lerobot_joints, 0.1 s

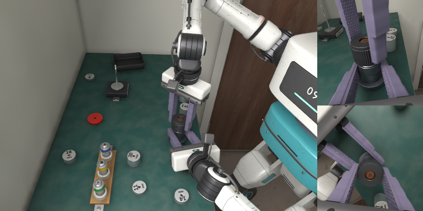R joints -57 137 66 115 112 -81 -148, 397 -179 879, 0 0 -100, 54 -84 0, 48. L joints 74 23 -95 97 -48 21 -63, 397 -181 830, -9 -94 -34, -100 10 0, 42. Torso joints 230. Base. Camera 657 291 1428, -27 -69 -67, -94 33 4
{"right_j1.pos": -56.5, "right_j2.pos": 137.0, "right_j3.pos": 66.0, "right_j4.pos": 114.7, "right_j5.pos": 112.0, "right_j6.pos": -80.6, "right_j7.pos": -147.9, "right_grip.pos": 37, "left_j1.pos": 74.3, "left_j2.pos": 22.7, "left_j3.pos": -95.5, "left_j4.pos": 97.0, "left_j5.pos": -47.6, "left_j6.pos": 21.3, "left_j7.pos": -63.2, "left_grip.pos": 33, "t1.pos": 230.1, "forward.pos": 0.0, "left.pos": 0.0, "turn_left.pos": 0.0}

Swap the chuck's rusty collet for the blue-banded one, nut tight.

{"right_j1.pos": -56.7, "right_j2.pos": 137.0, "right_j3.pos": 66.1, "right_j4.pos": 114.8, "right_j5.pos": 111.8, "right_j6.pos": -80.6, "right_j7.pos": -150.2, "right_grip.pos": 46, "left_j1.pos": 74.5, "left_j2.pos": 22.8, "left_j3.pos": -95.7, "left_j4.pos": 97.0, "left_j5.pos": -47.7, "left_j6.pos": 21.4, "left_j7.pos": -63.1, "left_grip.pos": 25, "t1.pos": 230.0, "forward.pos": 0.0, "left.pos": 0.0, "turn_left.pos": 0.0}
